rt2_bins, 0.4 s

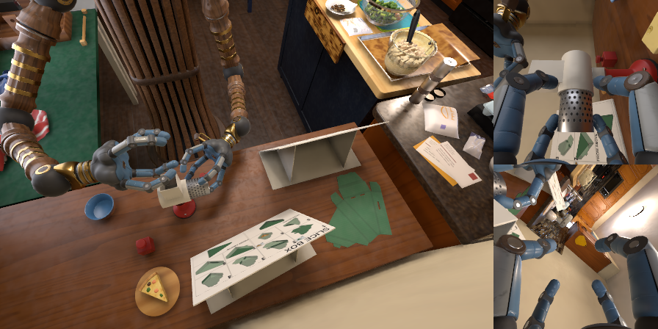R 687 -13 371, 2 100 3, 0 -3 100, 95, tips 0 -57 179, 57 0 179, 0 58 179, -57 0 179. L 676 33 159, 64 -77 1, -55 -46 -70, 89, tips 0 54 179, 54 0 179, 1 -55 179, -55 1 179. Base. Camera 1051 84 927, -44 16 -88, 29 96 3

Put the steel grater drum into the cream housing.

0 128 128 128 128 128 128 131 128 128 128 128 128 128 128 128 128 128 128 128 127 110 128 128 128 131 159 128 128 128 128 128 128 127 128 128 129 128 128 128 128 128
